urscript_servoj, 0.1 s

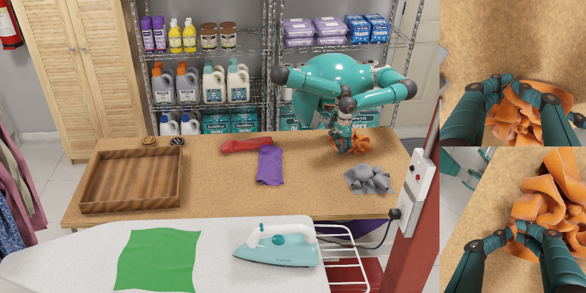R joints 146 52 -98 120 112 -71 50, 387 -31 18, 0 -1 -100, 74 67 -1, 0, tips 0 -5 142, 12 10 145, -12 7 144. L joints 134 35 -85 81 -74 87 -79, 520 -42 28, 0 0 -100, -89 -46 0, 0, tips 0 4 142, 12 -6 144, -12 -7 145. Torso joints 333. Base. Camera 1974 -479 1102, -81 -7 -58, -4 100 -5
servoj([2.5430, 0.9030, -1.7033, 2.1005, 1.9505, -1.2453, 0.8771]) # right
rq_move(255) # right
set_thumb([0.000, -0.005, 0.142]) # right
set_index([0.012, 0.010, 0.145]) # right
set_middle([-0.012, 0.007, 0.144]) # right
servoj([2.3323, 0.6114, -1.4849, 1.4168, -1.2909, 1.5169, -1.3757]) # left
rq_move(255) # left
set_thumb([0.000, 0.004, 0.142]) # left
set_index([0.012, -0.006, 0.144]) # left
set_middle([-0.012, -0.007, 0.145]) # left
set_torso([0.333])
set_base([0.000, 0.000, 0.0000])

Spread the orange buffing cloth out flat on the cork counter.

servoj([2.5484, 0.9057, -1.6972, 2.0976, 1.9602, -1.2539, 0.8732]) # right
set_thumb([0.000, 0.009, 0.134]) # right
set_index([0.012, -0.005, 0.139]) # right
set_middle([-0.012, -0.006, 0.138]) # right
servoj([2.3392, 0.6127, -1.4801, 1.4136, -1.2856, 1.5255, -1.3772]) # left
set_thumb([0.000, -0.010, 0.134]) # left
set_index([0.012, 0.007, 0.138]) # left
set_middle([-0.012, 0.007, 0.139]) # left
